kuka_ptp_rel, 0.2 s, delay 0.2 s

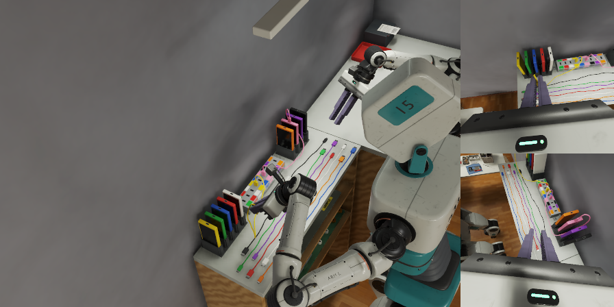R joints 88 81 -66 118 -65 76 -24, 419 -248 229, 28 52 -80, 89 -45 2, 19. L joints 108 66 -81 136 -104 88 69, 455 242 246, 64 -1 -77, -1 -100 0, 6. Torso joints 352. Base. Camera -139 1036 1544, 44 -53 -72, -83 -55 -11

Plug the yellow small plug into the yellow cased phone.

R: PTP_REL {A1 0.06, A2 0.11, A3 0.09, A4 0.22, A5 0.04, A6 0.01, A7 0.13}
L: PTP_REL {A1 -1.87, A2 0.15, A3 -0.28, A4 -6.69, A5 -0.83, A6 -3.19, A7 -6.38}
L: GRIP(0.0)
